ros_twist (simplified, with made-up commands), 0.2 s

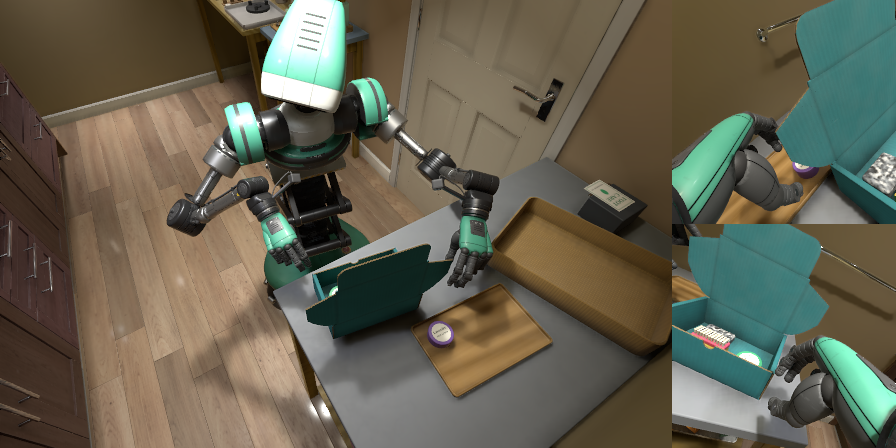R 536 -157 936, 33 27 -90, 94 1 34, 27, tips 15 26 125, 24 68 125, 6 68 125, -10 40 66, -22 39 59. L 723 153 980, 23 -40 -89, -86 33 -38, 50, tips 15 -14 124, 24 -79 125, 7 -79 126, -10 -40 66, -21 -39 59. Base. Camera 1066 -240 1693, -62 21 -76, 34 94 -2

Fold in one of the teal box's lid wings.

right_twist: {linear: {x: 0.081, y: 0.208, z: 0.038}, angular: {x: 0.05, y: 0.02, z: 0.15}}
right_gripper: {position: 0.027}
right_thumb: {thumb_x: 0.000, thumb_y: 0.000, thumb_z: 0.000}
right_index: {index_x: 0.000, index_y: 0.000, index_z: 0.000}
right_middle: {middle_x: 0.000, middle_y: 0.000, middle_z: 0.000}
right_ring: {ring_x: 0.000, ring_y: 0.000, ring_z: 0.000}
right_little: {little_x: 0.000, little_y: 0.000, little_z: 0.000}
left_twist: {linear: {x: 0.000, y: 0.000, z: 0.000}, angular: {x: 0.00, y: 0.00, z: 0.00}}
left_gripper: {position: 0.050}
left_thumb: {thumb_x: 0.000, thumb_y: 0.000, thumb_z: 0.000}
left_index: {index_x: 0.000, index_y: 0.000, index_z: 0.000}
left_middle: {middle_x: 0.000, middle_y: 0.000, middle_z: 0.000}
left_ring: {ring_x: 0.000, ring_y: 0.000, ring_z: 0.000}
left_little: {little_x: 0.000, little_y: 0.000, little_z: 0.000}
cmd_vel: {linear: {x: 0.000, y: 0.000}, angular: {z: 0.00}}
